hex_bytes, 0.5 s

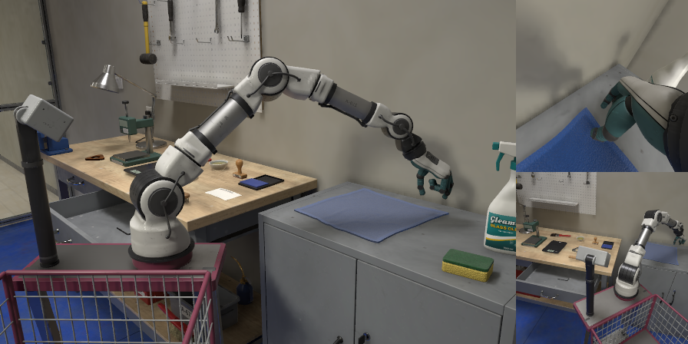R 497 436 1244, 7 97 24, 88 5 -47, 29, tips 15 16 124, 15 77 126, 6 43 74, -10 40 66. Camera 684, -1 28 96, 100 3 0

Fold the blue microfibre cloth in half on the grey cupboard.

8438498C580485686FB17800800800800800800800800800800800800
